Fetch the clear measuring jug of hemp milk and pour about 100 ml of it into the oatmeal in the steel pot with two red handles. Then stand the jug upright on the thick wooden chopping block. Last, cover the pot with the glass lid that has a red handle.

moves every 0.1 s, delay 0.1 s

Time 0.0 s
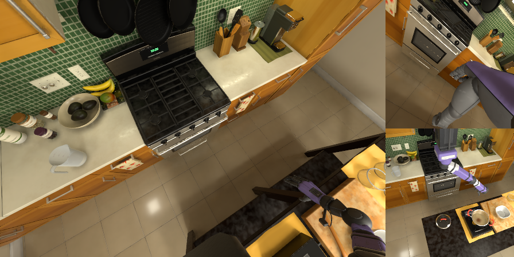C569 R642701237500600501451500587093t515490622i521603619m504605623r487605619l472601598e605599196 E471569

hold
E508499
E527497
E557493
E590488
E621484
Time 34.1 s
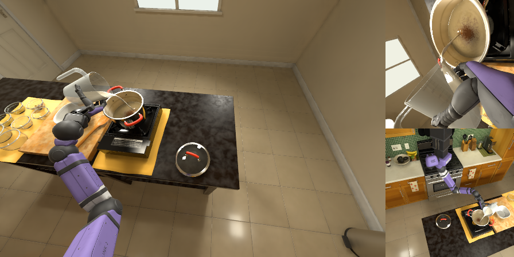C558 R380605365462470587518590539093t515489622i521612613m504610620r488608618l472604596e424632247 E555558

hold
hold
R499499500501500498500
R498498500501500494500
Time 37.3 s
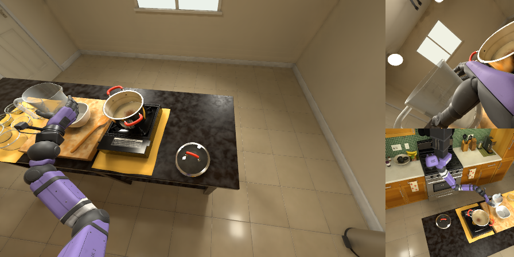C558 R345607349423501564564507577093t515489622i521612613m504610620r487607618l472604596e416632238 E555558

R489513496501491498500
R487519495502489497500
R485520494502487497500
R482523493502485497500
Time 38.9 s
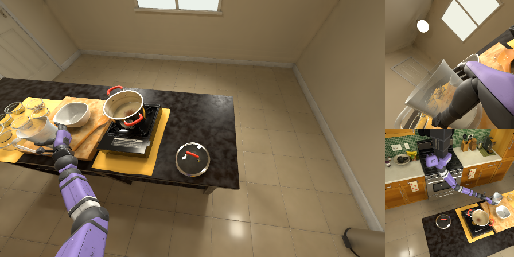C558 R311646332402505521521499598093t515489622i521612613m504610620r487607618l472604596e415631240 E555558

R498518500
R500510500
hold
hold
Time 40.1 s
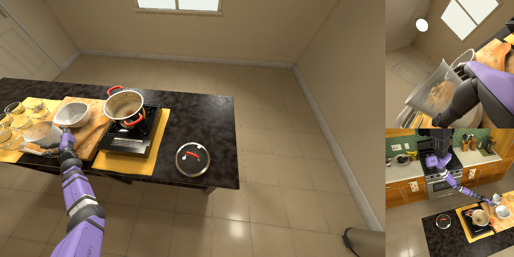C558 R310652332402505521521499598093t515489622i521612613m504610620r487607618l472604596e413629242 E555558

R499504500
R500505500
R500505500
R500505500
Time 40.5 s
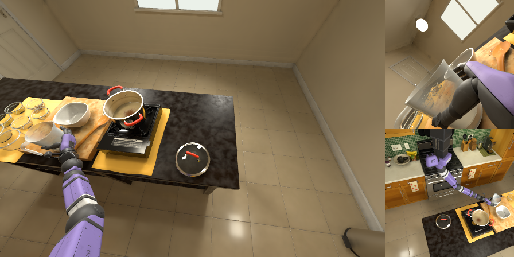C558 R310654332402505521521499598093t515489622i521612613m504610620r487607618l472604596e412628242 E555558

R499505501
R500506501
R500507500
R500499500
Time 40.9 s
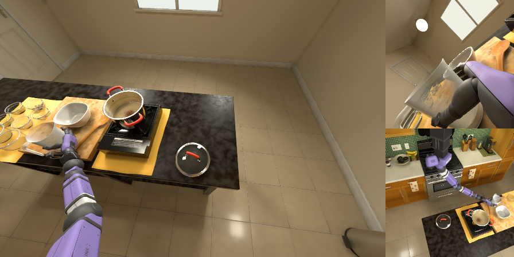C558 R310656332402505521521499598093t517489622i522612613m504610620r488607618l472604596e411627243 E555558

R501498499
hold
Rt496542498m501477503r501486504
hold
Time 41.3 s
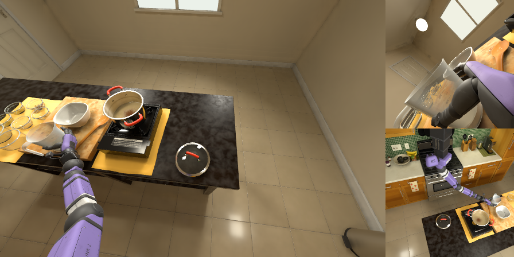C558 R310655332402505521521499598093t516489622i522612613m504610620r488607618l472604596e412628243 E555558

hold
Rt497528502i500489504m501485503r501490503
Rt499507501i500497501m500496501r500498501
R500500500500499500500t500499499i500501499m500501499r500501499l500501499
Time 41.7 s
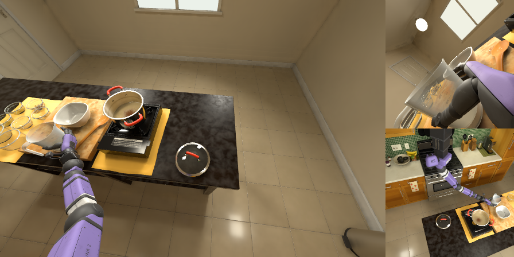C558 R310655332402505521521499598093t515489622i522612613m504610620r488608618l472604596e412628243 E555558

Rt500498499i500503498m500502498r500502498l500503498
Rt500498498i500504497m500503497r500504498l500504497
Rt500496498i500506496m500505497r500506496l500506495
Rt502488494i500508494m500507495r500509495l500507494
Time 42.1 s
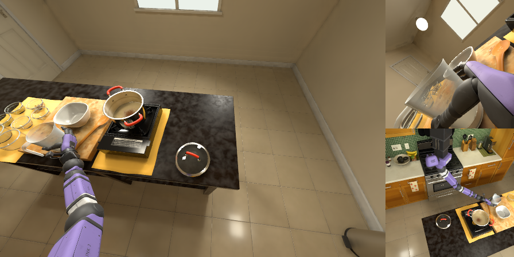C558 R310655332402505520520499598093t515485620i521615611m504613618r488610616l472606594e412628243 E555558

Rt502489495i500505497r500508495l500505497
Rt499494496i500501500l499504497
Ri500497503
R503499500i500496503
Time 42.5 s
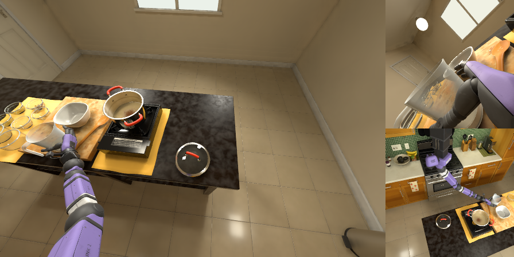C558 R310655332402505520520499598093t515475615i521621607m504619614r488620611l471614589e412628243 E555558

R510496498
R519493496
R527490494
R530486493t502499500
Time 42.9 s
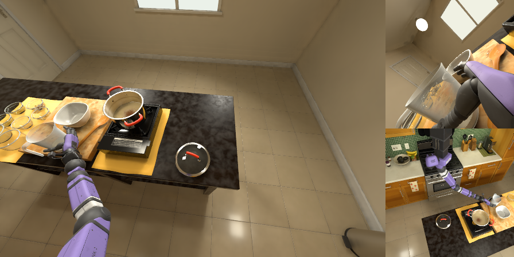C558 R314654331402506520520499598093t513475615i521618610m504620614r488620610l471615588e417632240 E555558

R531481492
R530475491
R527466489
R522460487
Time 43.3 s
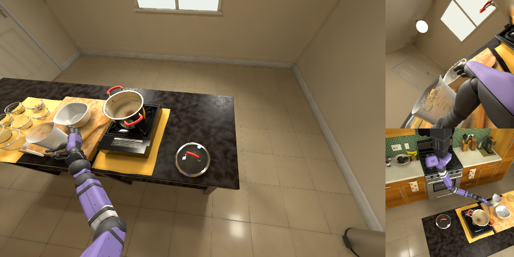C558 R328645328402506520520499598093t515474615i521618610m504620614r488620610l471615588e429640232 E555558

R516457487
R512461489500500500500
R508471492
R505482495
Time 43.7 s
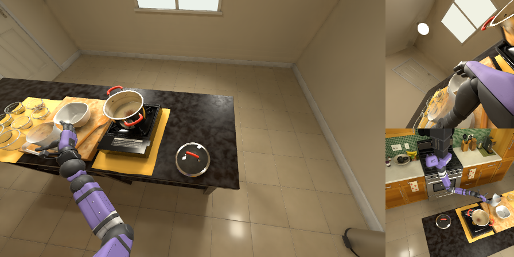C558 R334629323402506520520499598093t515474615i521618610m504620614r488620610l471615588e435644227 E555558

R502492497
hold
hold
hold
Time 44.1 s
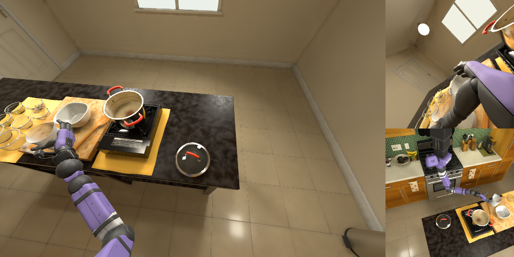C558 R335626322402506520520499598093t515474615i521618610m504620614r488620610l471615588e436644226 E555558

hold
B496496500
B487486500
B476473500
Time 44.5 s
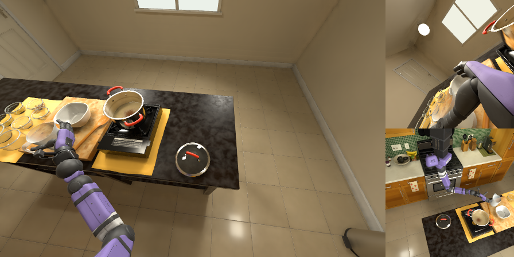C558 R335625322402506520520499598093t515474615i521618610m504620614r488620610l471615588e436644227 E555558

B467463500
B463458500
B464459501
B469466501
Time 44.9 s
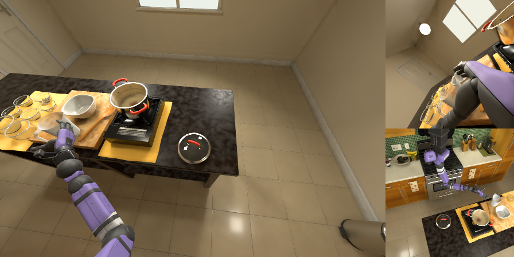C558 R335625322402506520520499598093t515474615i521618610m504620614r488620610l471615588e436644229 E555558

B479478500
hold
hold
hold
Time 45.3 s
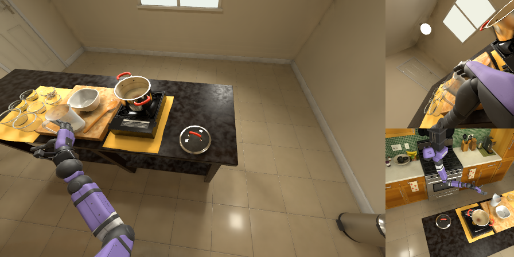C558 R335626321402506520520499598093t515474615i521618610m504620614r488620610l471615588e436644227 E555558

hold
hold
hold
hold
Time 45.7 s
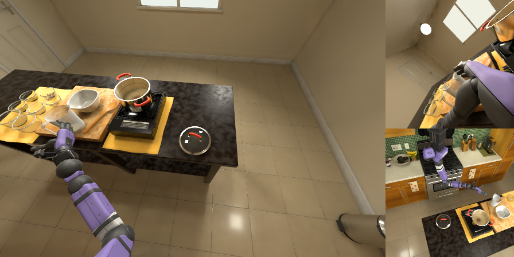C558 R335625322402506520520499598093t515474615i521618610m504620614r488620610l471615588e436644226 E555558

R508497505501502498500t500506502i500496504m500496504r500493504l501495504
R518492512502504495500t500513506i500489508m500489508r500487508l501489509
R530487521503506491500i500488508m500488508r500487508l501489509
R538484526504507488500t500509504i500485507m500487505r500489505l500490507
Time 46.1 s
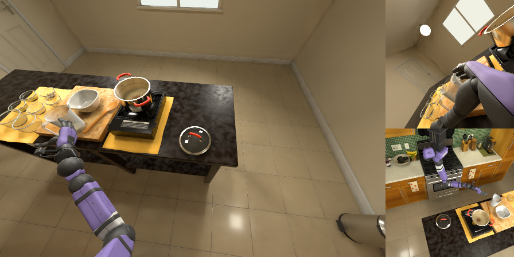C558 R340624325403510524523497597093t515482618i521611615m504613619r488611616l472607594e436644227 E555558

R543482529504509487500t500504501i500486505m500487502r500488502l500490506
R546482530504510486500t500502501i500488504m500488501r500489500l500491505
R548483529504509486500t500504501i500489503m500487501r500489500
R550485528504509485500t500508501i500489502m500487500r500489500l501491504
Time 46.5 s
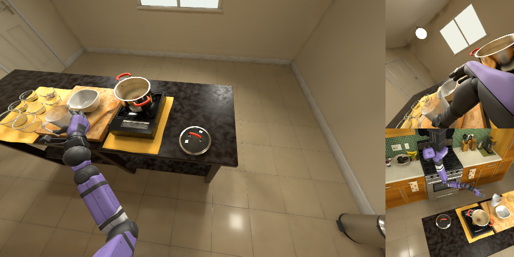C558 R358617337410526536533486593092t515489621i521595622m504597623r488596619l472595602e438644230 E555558

R551487526503509485500t500511500i500490501m500488500r500488500l501490504
R551487524502509485500t500512500i500495500m500495500r500495500l500496502
R553489522502509485500t500512500i500497500m500496500r500496500l500496501
R554493520501509485500t500512500
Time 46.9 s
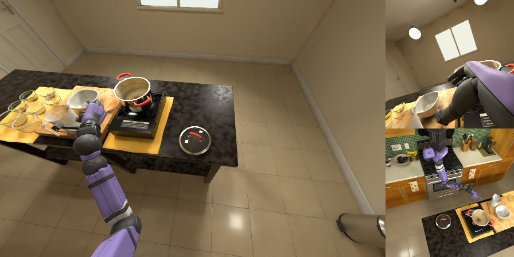C558 R376613347421540546540476589069t515500622i521584623m504585623r488585619l472586605e441643235 E555558

R555496517501508485500t500504500i500496500m500497500
R556497515500508485500t501517498i499488499m500494499
R557501513499508485500t500503500i500501500m500499500
R556503511499508486500t501517498i500494500m500496500
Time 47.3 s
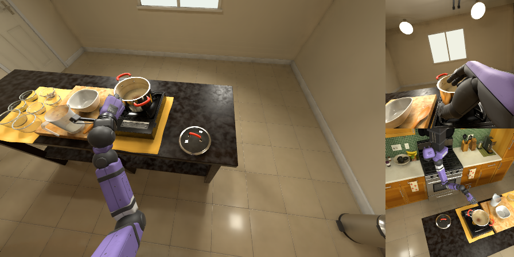C558 R402611355439556556543465583047t515516622i521576623m504580623r488584620l472584606e444642238 E555558

R557507508498508486500t500495500i500506500m500503500l500499500
R556510506498507485500t500494500i500504500m500503500
R556513503497507485500t499491501
R556515501497507486500l500499501
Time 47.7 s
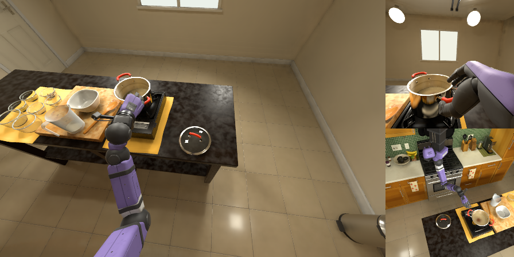C558 R426615358457568559544458580052t515515622i521581623m504582623r488584620l472583606e448642240 E555558

R555518499496506487500
R554521497495506487500
R553523494495506487500l500502500
R551524492495506488500
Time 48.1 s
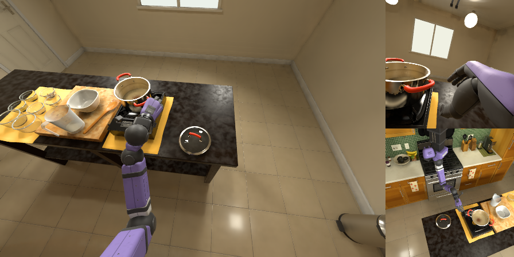C558 R449623357476578558542455578055t515513622i521583623m504583623r488584620l472583606e453643238 E555558

R552526491494505488500
R551527489494505488500
R549528487494505489500
R547530485494504489500
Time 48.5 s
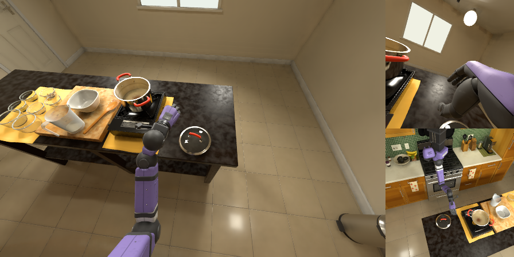C558 R470633353493585553540454579055t515513622i521583623m504583623r488584620l472585606e458645233 E555558

R546531484493504489500
R545532483493504490500
R541530483493504491500
R538527485494503492500
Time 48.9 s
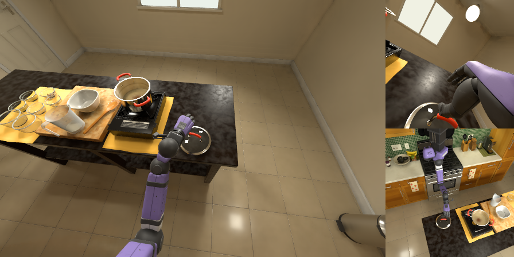C558 R489646346508589544538456581055t515513622i521583623m504583623r488584620l472585606e461647227 E555558

R528520489496503494500
R519513492497502496500
R509506496
hold
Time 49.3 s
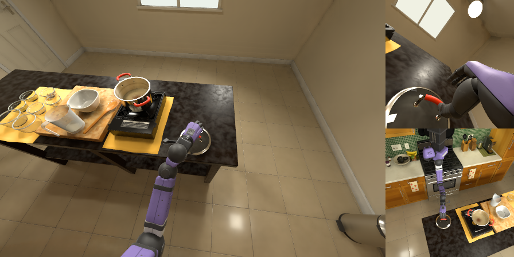C558 R500654341517591539537458583055t515513622i521583623m504583623r488584620l472585606e462648223 E555558

hold
hold
R500509504
R501519508
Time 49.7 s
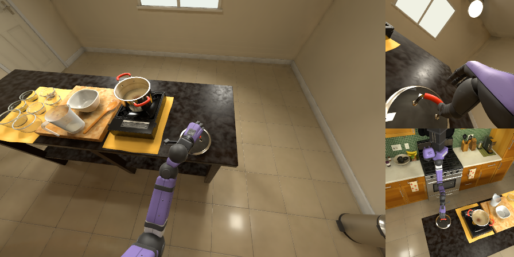C558 R500654341517591539537458583055t515513622i521583623m504583623r488584620l472585606e462648223 E555558

R502528510500500499500
R502531509
R501528506
R501521502
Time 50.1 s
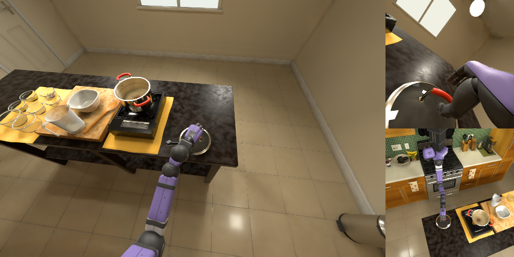C558 R501665345518591539537458583055t515513622i521583623m504583623r488584620l472585606e462648223 E555558

R500511500
hold
hold
R500500500
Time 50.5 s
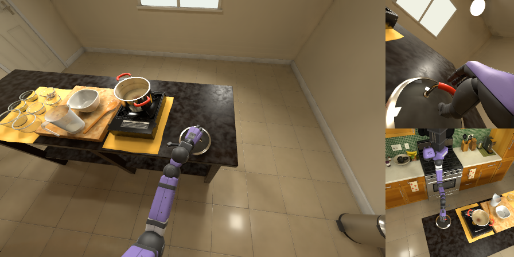C558 R501669345518590539537457583055t515513622i521583623m504583623r488584620l472585606e462648223 E555558

hold
hold
hold
R501501500
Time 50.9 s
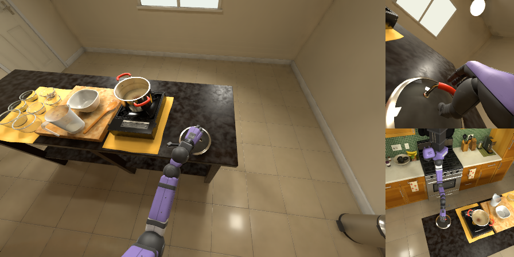C558 R501669345518590539537457583055t515513622i521583623m504583623r488584620l472585606e462648223 E555558

hold
hold
hold
Rt500504500i500497500m500496500r500496500l500496501
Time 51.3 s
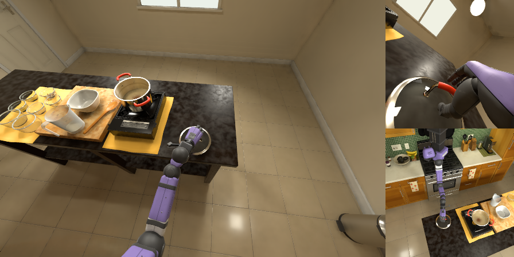C558 R501670345518590539537457583055t515513622i521583623m504583623r488584620l472585606e462648223 E555558

Rt500505500m500495500r500495500l500495501
Ri500497500m500495500r500495500
Ri500497500m500495500r500495500l500496501
Ri500497500m500495500r500495500l500499500
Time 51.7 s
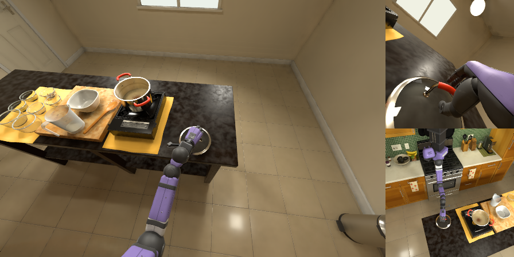C558 R501670345518590539537457583046t515517622i521579623m504577623r488579620l472580607e462648223 E555558

Rt500501500i500496500m500495500r500495500l500491501
Rt500502500i500495500m500495500r500495500l500495501
Rt500503500i500494500m500495500r500494500l501496500
Rt500505500i500493500m500495500r500494500l501495500
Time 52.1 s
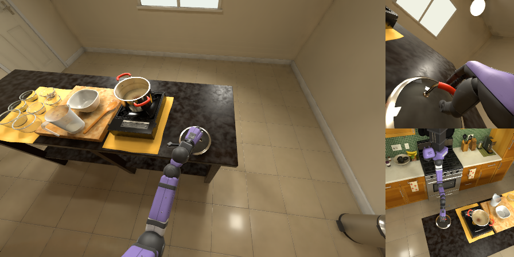C558 R501670345518590539537457583039t515519622i521574623m504571623r488572620l472573608e462648223 E555558

Rt500505500i500493500m500495500r500494500
Rt500505500i500493500m500495500r500494500l500494500
Rt500505500i500493499m500495500r500494500l500495500
Rt500505500i500493499m500495500r500494500l500495500
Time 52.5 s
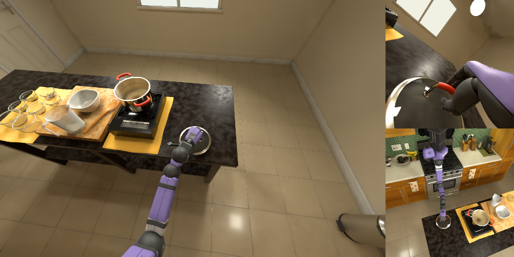C558 R501670345518590539537457583026t515524622i521566623m504565623r488564620l473567608e462648223 E555558

Rt500506500i500495499m500495500r500494500l500495500
Rt500506500m500495500r500494500l500495500
Rt500506500i500498500m500495500r500496500l500495500
Rt500506500i500499500m500495500r500500499l500495500
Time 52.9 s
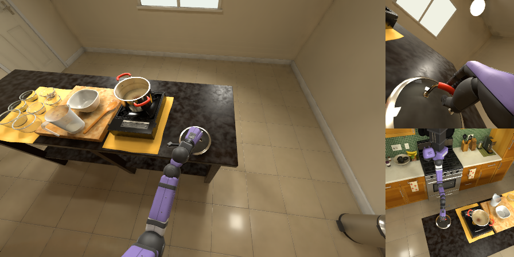C558 R501670345518590539537457583013t515531622i521560622m504558623r488559620l472561608e462648223 E555558

Rt500506500m500495500l500494499
Rt500506500i500503501m500499500
Rt500506500
Rt500506499
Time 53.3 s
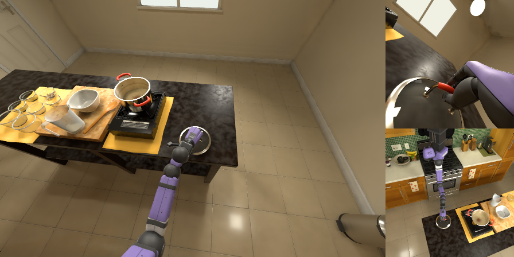C558 R501670345518590539537457583005t515538622i521561622m504556624r488559619l472554607e462648223 E555558

Rt500502499i500499500m500498499
Rt501508496i500494499m500495498
Rt502515493i500490498m500493497r500497499
Rt502519491i499489497m500492497
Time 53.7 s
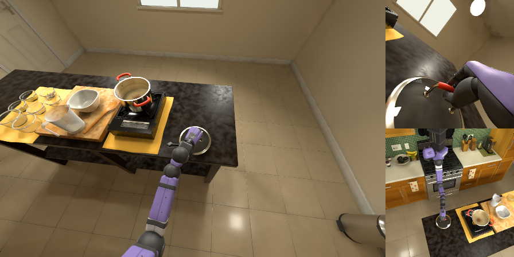C558 R501670345518590539537457583003t515540622i521561622m504556623r488560619l472554607e462648223 E555558

Rr500497499
R500497500t502519491m501493497
R499488500
R498476502500500501500
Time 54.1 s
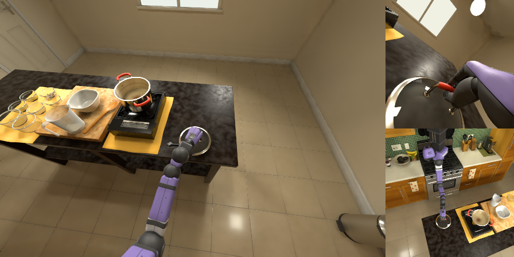C558 R501670345518591539537458583000t515542621i520558622m504553623r487558619l472554607e462648223 E555558

R495463507
R492455513500499500500
R485451520
R480451527499499500500
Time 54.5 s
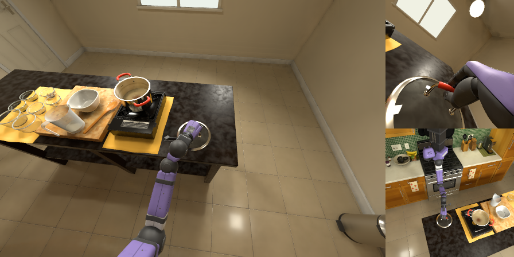C558 R499655348517591539536458583000t516542621i520558622m504553623r487557619l472554607e463647227 E555558

R477452530499498500500
R477452531
R478453530500499500500
R477452531500499500500
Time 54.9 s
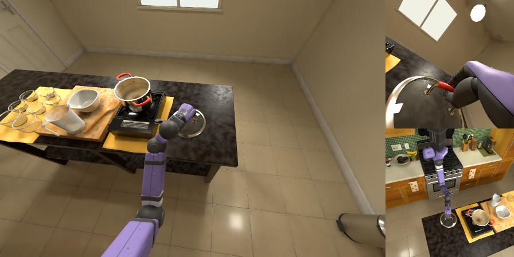C558 R489636360516591539535458584000t516542621i520558622m504553623r487557618l472554607e461641245 E555558

R478452530500498500500
R476452530
R473455529500499499500
R468458529500498499500
